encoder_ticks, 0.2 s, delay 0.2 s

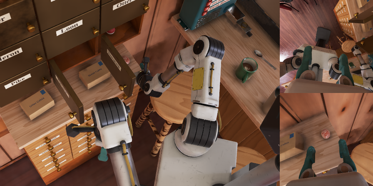R joints 89 67 30 124 -2 -59 147, 318 -525 1046, 49 -68 -54, -81 -58 -1, 62. L joints 35 30 104 77 150 -108 -120, 341 -19 1524, 0 0 -100, 0 -100 0, 72. Torso joints 903. Camera 305 263 2428, -2 -44 -90, -98 -19 12
3060,2812,2394,3463,2029,1372,3717,62,2451,2387,3234,2925,3750,816,688,72,903

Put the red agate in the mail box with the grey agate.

3053,2845,2380,3408,1971,1386,3720,62,2452,2387,3235,2926,3750,816,688,72,903
